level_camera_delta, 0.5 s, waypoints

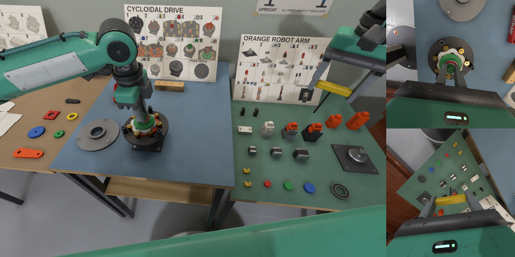R 324 249 324, -1 100 1, -83 -1 56, 71. L -152 361 353, 0 100 0, 10 0 99, 19. Base. Camera 486, 0 77 64, 100 0 0

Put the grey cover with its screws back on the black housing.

R500500500500500500490 L500504500500500500481 B500500500
